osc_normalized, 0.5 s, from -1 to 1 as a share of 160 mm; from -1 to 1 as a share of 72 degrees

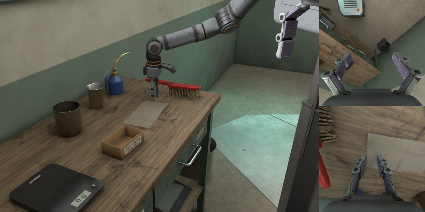R 382 -516 47, 0 1 -100, 53 85 0, 30. L 402 336 456, 0 0 -100, 0 100 0, 106. Camera 742 658 599, -28 -85 -44, -95 31 0

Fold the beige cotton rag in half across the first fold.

[-0.007, -0.005, -0.027, 0.003, -0.004, -0.019, 0.44, 0.000, 0.000, 0.000, 0.000, 0.000, 0.000, -1.00]
